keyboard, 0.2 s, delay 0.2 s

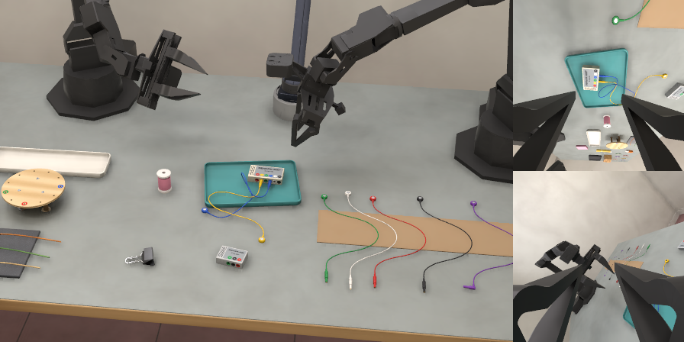R -101 774 1315, 87 2 -49, -34 75 -57, 38. L 84 871 1294, -38 92 6, -14 0 -99, 54. Camera 1005, 1 60 80, 100 -1 0

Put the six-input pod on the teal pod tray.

esc
